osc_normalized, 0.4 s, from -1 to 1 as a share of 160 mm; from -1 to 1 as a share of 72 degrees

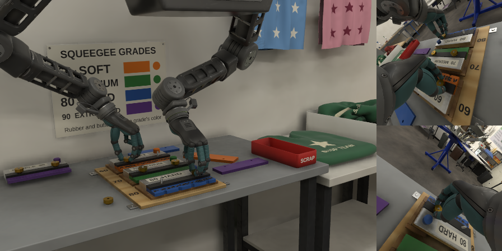R 52 -18 901, 0 0 -100, -100 4 0, 16, tips 15 32 124, 24 62 125, 5 63 125, -10 43 56. L 289 69 900, 0 0 -100, 73 69 0, 17, tips 16 -31 124, 24 -63 125, 6 -63 125, -10 -41 58. Base. Camera -773 578 1236, 80 -56 -21, -58 -82 -3

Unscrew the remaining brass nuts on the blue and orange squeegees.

[-0.001, 0.002, -0.001, -0.001, 0.000, -0.239, 0.70, -0.001, -0.103, 0.032, 0.007, 0.045, 0.012, -0.001, 0.050, 0.020, 0.000, 0.000, 0.000, -0.002, -0.002, 0.000, 0.001, 0.000, 0.241, 0.96, -0.001, -0.006, -0.004, 0.000, 0.000, 0.000, 0.000, 0.000, 0.000, 0.000, -0.007, -0.005, 0.000, 0.000, 0.000]
